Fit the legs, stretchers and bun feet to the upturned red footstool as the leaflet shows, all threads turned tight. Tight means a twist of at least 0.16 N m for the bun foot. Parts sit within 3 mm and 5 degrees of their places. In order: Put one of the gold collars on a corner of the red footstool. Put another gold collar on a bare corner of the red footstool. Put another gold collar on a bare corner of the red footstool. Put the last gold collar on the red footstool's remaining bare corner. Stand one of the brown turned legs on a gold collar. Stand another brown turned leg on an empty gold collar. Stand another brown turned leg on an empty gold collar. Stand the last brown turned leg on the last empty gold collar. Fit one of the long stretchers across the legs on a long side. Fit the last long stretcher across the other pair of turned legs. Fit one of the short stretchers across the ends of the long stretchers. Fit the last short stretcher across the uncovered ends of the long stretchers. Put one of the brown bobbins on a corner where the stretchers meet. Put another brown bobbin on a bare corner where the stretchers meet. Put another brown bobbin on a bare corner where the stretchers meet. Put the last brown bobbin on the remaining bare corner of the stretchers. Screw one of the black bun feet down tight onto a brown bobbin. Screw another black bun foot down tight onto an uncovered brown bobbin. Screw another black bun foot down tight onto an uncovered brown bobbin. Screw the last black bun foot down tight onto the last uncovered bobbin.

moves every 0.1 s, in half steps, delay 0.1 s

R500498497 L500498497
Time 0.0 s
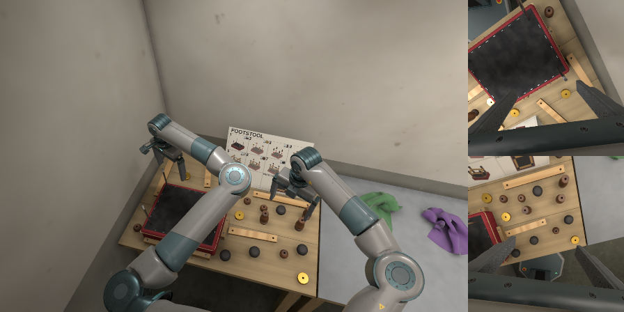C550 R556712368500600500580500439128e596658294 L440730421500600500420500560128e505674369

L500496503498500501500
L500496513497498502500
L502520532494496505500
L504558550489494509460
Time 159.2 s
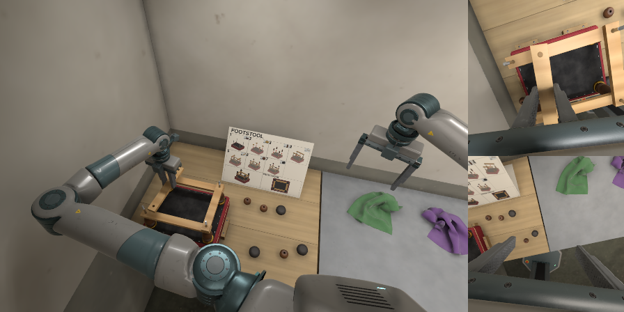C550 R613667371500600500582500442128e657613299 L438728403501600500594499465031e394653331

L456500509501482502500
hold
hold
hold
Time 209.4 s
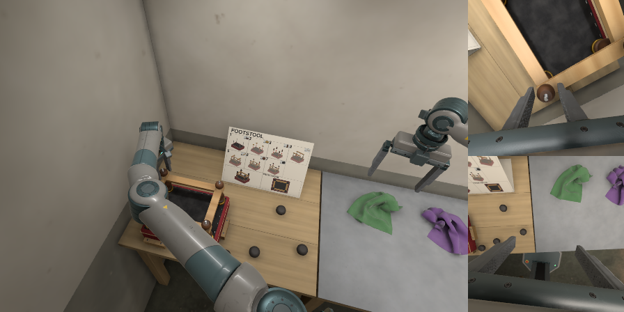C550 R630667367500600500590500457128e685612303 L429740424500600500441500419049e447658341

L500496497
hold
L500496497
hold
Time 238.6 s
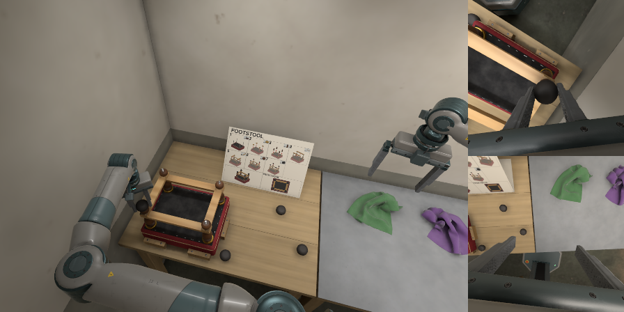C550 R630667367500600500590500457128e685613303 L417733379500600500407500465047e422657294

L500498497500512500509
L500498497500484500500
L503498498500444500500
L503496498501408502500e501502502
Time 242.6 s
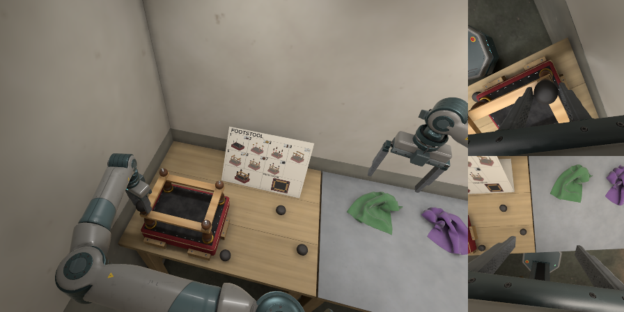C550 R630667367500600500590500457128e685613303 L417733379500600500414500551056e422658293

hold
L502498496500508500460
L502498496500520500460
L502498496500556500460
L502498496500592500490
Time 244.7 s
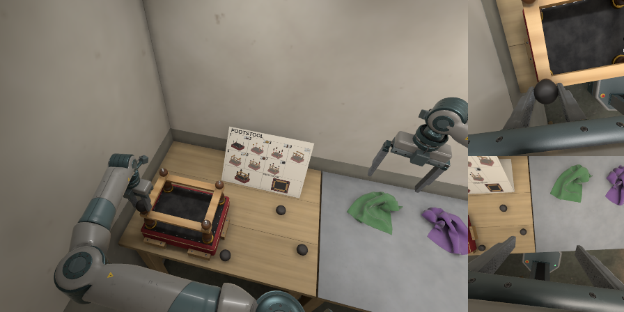C550 R630667367500600500590500457128e685613303 L417733379500600500593500463047e422657293

L502498496500632500500e502506509
L502498496500630500500
L502498496500630500500
L502498496500630500500e502500509
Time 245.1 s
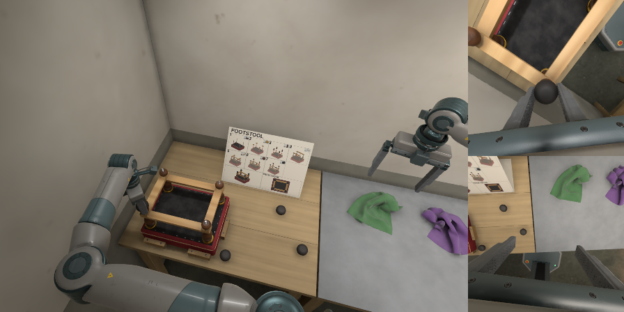C550 R630667367500600500590500457128e685613303 L417733379500600500540500409047e422658293

L503498498500630500500
L503498498500630500500
L503498498500632500500e502502506
L503498498500632500500
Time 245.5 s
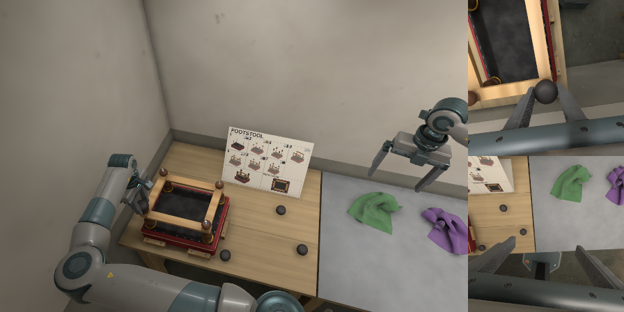C550 R630667367500600500590500457128e685613303 L417733379500600500465500406047e422657293

L502498496500632500500
L502498496500624500500e502502506
L502498496500588500500
L502498496500548500510
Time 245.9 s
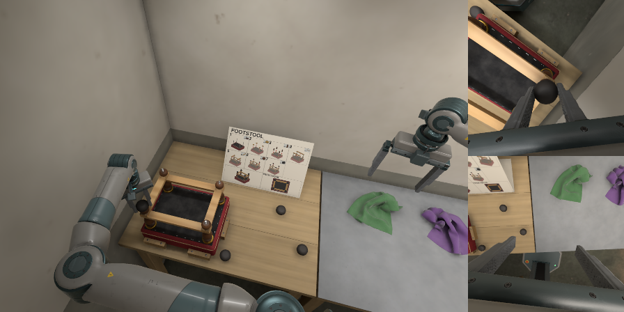C550 R630667367500600500590500457128e685613303 L417733379500600500410500457047e422657293

L502498496500512500509
L503498498500486500500
L500496497501444502500
L500496497501408502500
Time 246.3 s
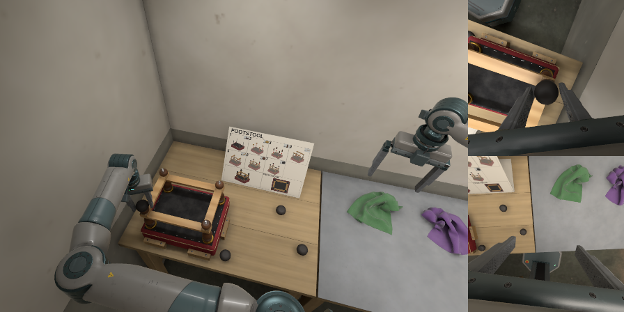C550 R630667367500600500590500457128e685613303 L417733379500600500403500474056e422657293

L500498497500382500500e502502506
L502498496500372500500
L502496499500370500500
L502496496500370500500e502504506
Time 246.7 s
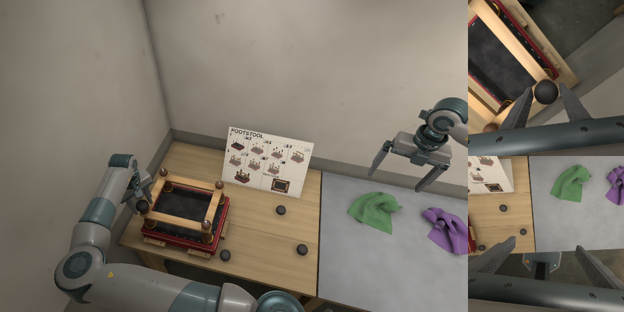C550 R630667367500600500590500457128e685613303 L417733379500600500436500423056e422657293

L500496497500370500500
L500498497502370499500
L500498497502370499500e501500504
L503498498500370500500
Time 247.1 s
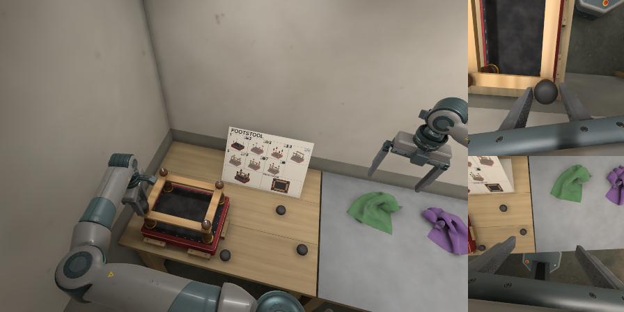C550 R630667367500600500590500457128e685613303 L417733379500600500508500400056e422657294

L502496496500370500500e502504509
L502496496500370500500
L500496497501370502500
L500498497501370502500e501502502
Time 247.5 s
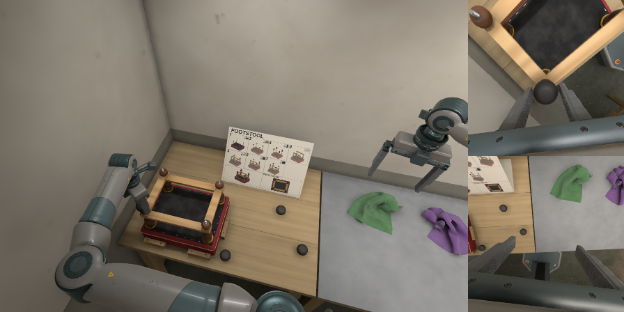C550 R630667367500600500590500457128e685613303 L417733379500600500576500435056e422657294

L502498499500370500500
L502498496500368500500
L503496498500368500500e502502506
L502496496500370500500
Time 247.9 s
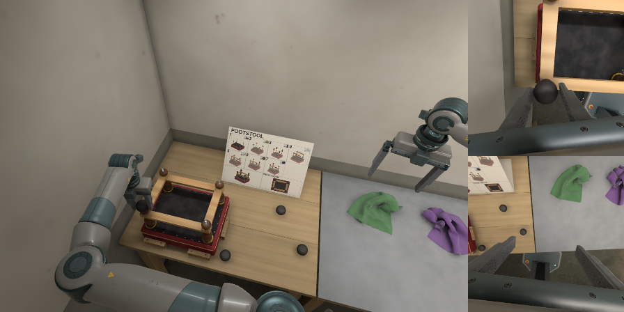C550 R630667367500600500590500457128e685613303 L417733379500600500600500506056e422657294

L500496497500370500500
L500498497501370502500e502502509
L500498497501370502500
L502498496500370500500
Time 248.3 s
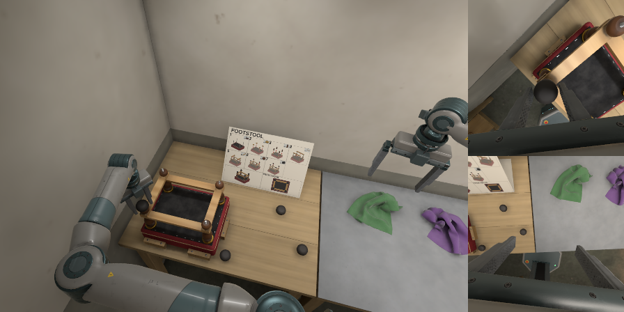C550 R630667367500600500590500457128e685613303 L417733379500600500567500575056e422657294

L500496497500370500500e502504506
L502496499500370500500
L502496499500370500500
L503498498500370500500e502502506
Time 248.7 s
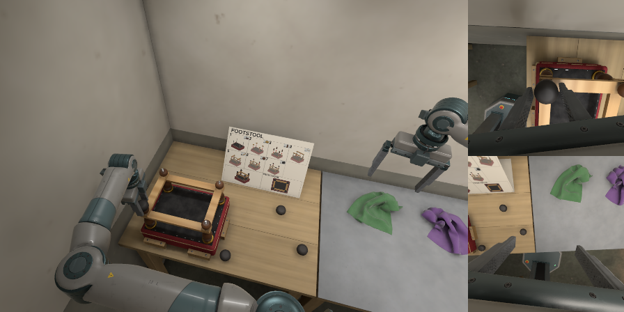C550 R630667367500600500590500457128e685613303 L417733379500600500495500600056e422658293

L502498496500368500500
L502498496500372500500
L500496497500408500500
hold
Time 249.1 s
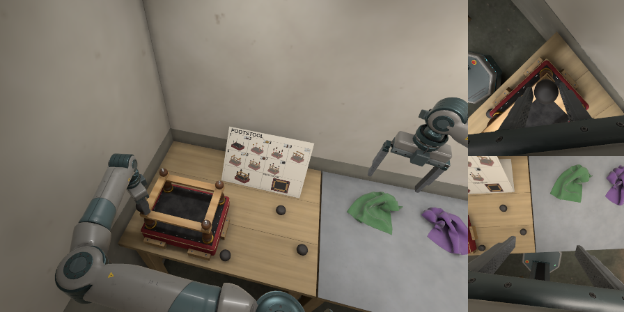C550 R630667367500600500590500457128e685613303 L417733379500600500427500568056e422658293

hold
hold
hold
hold
L502498496500508500460
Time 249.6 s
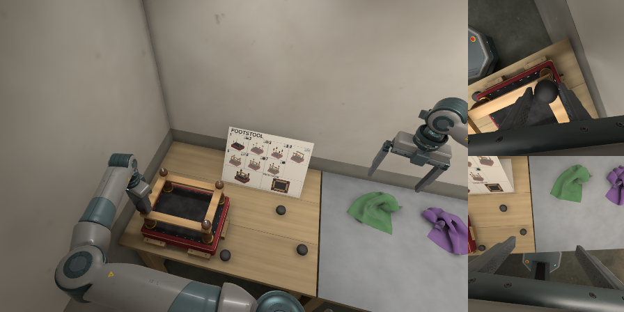C550 R630667367500600500590500457128e685613303 L417733379500600500414500551056e422657294

L502498496500522500460e502508506
L502498496500558500460
L502498496500596500490
L502498496500624500490e501500502
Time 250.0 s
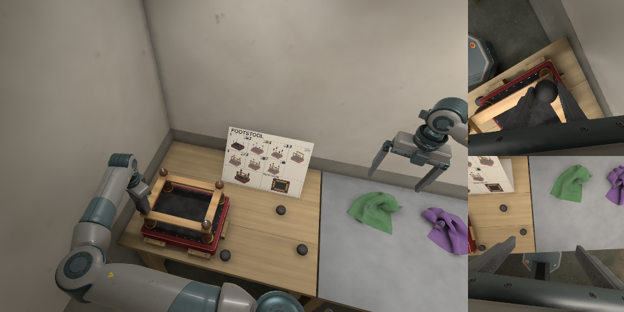C550 R630667367500600500590500457128e685613303 L417733379500600500422500562048e422658294

L502498496500634500490
L502498496500636500500
L502498496500638500500e502502506
L502498496500638500500
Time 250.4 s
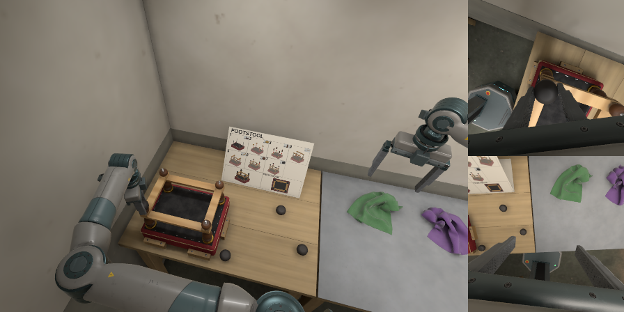C550 R630667367500600500590500457128e685613303 L417733379500600500485500599048e422658294

L502498496500638500500
L502498496500638500500e501500502
L502498496500638500500
L503498498500638500500
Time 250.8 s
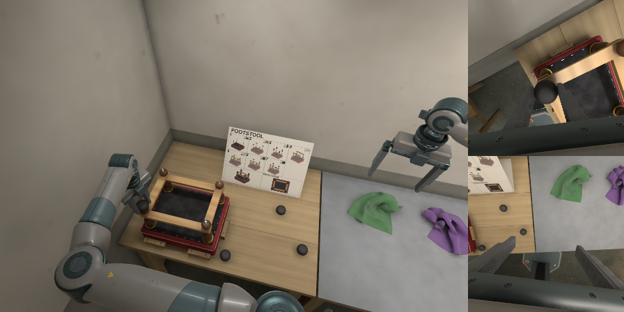C550 R630667367500600500590500457128e685613303 L417733379500600500562500578048e422657293

L503498498500638500500e502502506
L503498498500638500500
L503498498500638500500
L503498498500638500500e502498509
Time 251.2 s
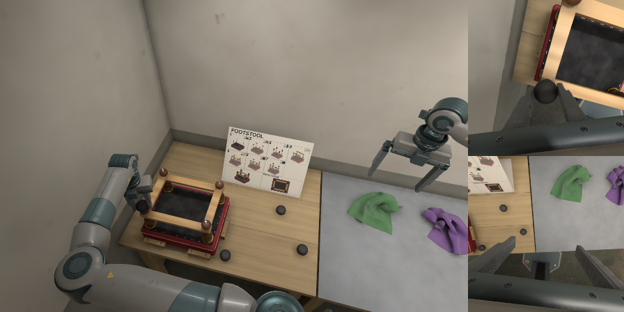C550 R630667367500600500590500457128e685613303 L417733379500600500600500508048e422658293

L503498498500638500500
L503498498500638500500e502504509
L503498498500636500500
L503498498500636500500
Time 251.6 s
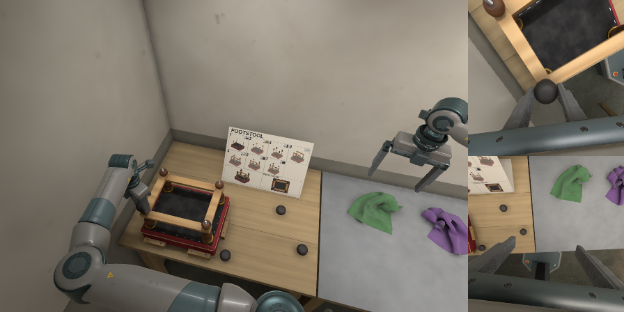C550 R630667367500600500590500457128e685613303 L417733379500600500574500432048e422657293

L503498498500638500500e502502506
L503498498500638500500
L503498498500638500500
L503498498500638500500e502502506
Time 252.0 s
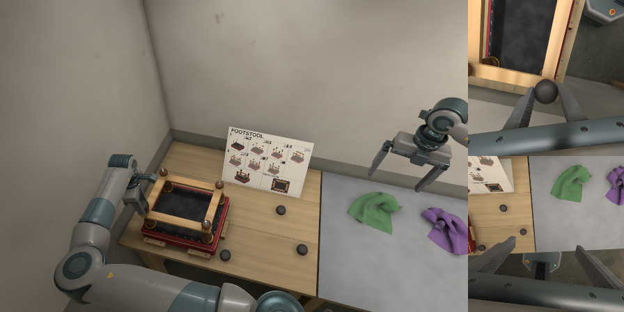C550 R630667367500600500590500457128e685613303 L417733379500600500501500400048e422657293

L503498498500630500500
L503498498500596500500
L503498498500554500500
hold
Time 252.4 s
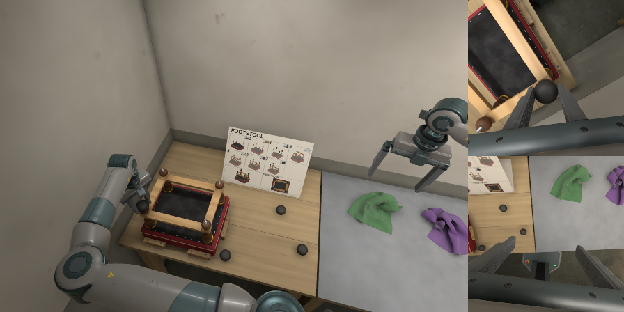C550 R630667367500600500590500457128e685613303 L417733379500600500434500425048e422657293

hold
hold
hold
L503498498501504502514
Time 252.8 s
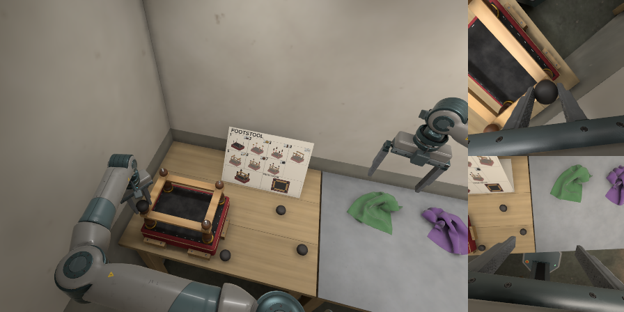C550 R630667367500600500590500457128e685613303 L417733379500600500428500431048e422657294

hold
hold
L499496496
L499484496
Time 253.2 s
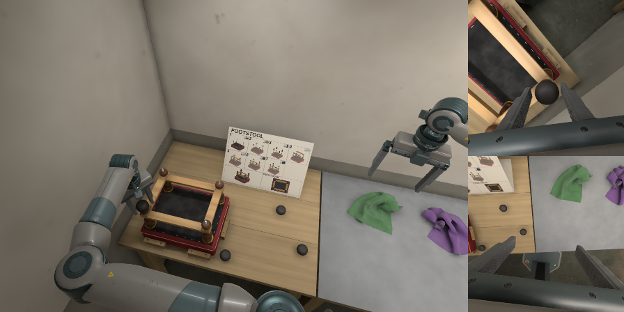C550 R630667367500600500590500457128e685613303 L417733379500600500427500432062e422657293

L499462496
L509432495500498500500
L523406494500492500500e501500502
L554402490500482500500e501504504
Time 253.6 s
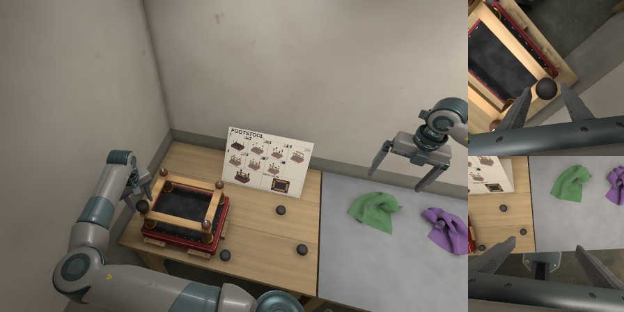C550 R630667367500600500590500457128e685613303 L418726379500600500427500432062e422657293

L590418487500470500500
L617446483499460498500
L632468482499454498500
L637482480499452498503
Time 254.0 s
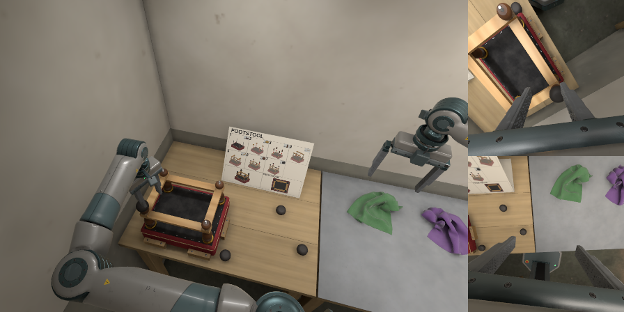C550 R630667367500600500590500457128e685613303 L432713377499600501440500420062e421657292

L640492480499452498500e508500529
L642496479499452498500e510502538
L642498479499452498500
L642498479499452498500
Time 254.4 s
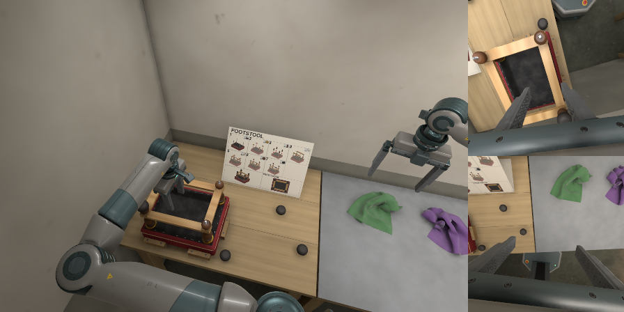C550 R630667367500600500590500457128e685613303 L456712374499600501465500406065e422656296

L643500481500452497500
L643500481500452497500
L645500479500452497500
L643500478498452497500
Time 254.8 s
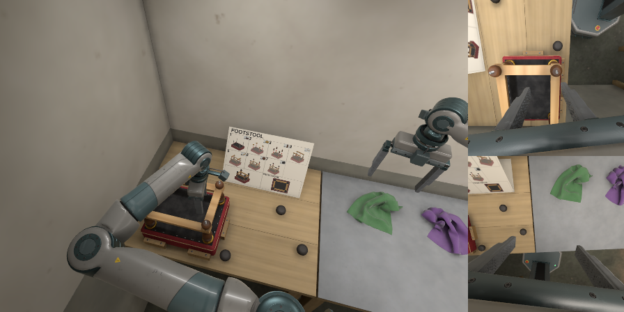C550 R630667367500600500590500457128e685613303 L480712372499600501493501400065e425655305

L643500478498452497500
L642498479500452497500
L642498479500452497500
L642498479500452497500
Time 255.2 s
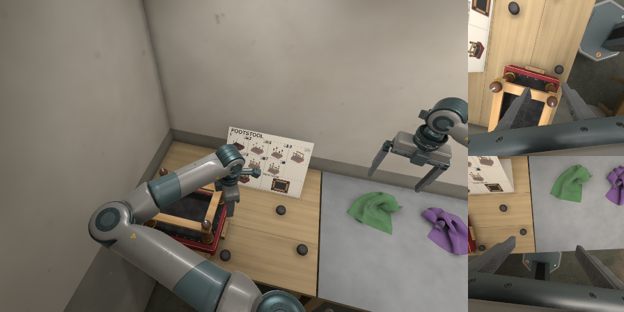C550 R630667367500600500590500457128e685613303 L504712368499600500522501402065e432653320

Re494502505 L640498480499452498500e580484610
L640498480499452498500
L640498480500452500500
L640498480502452499500
